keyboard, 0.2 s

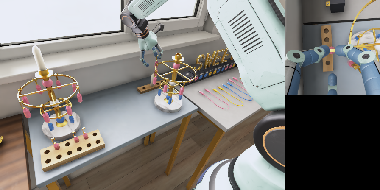R 94 348 760, 49 81 32, 7 33 -94, 42, tips 0 -14 147, 11 7 147, -51 30 147. Base. Camera 574, 4 62 78, 100 -7 0

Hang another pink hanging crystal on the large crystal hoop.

> d31 f2 w9 k2 e10 j2 x3
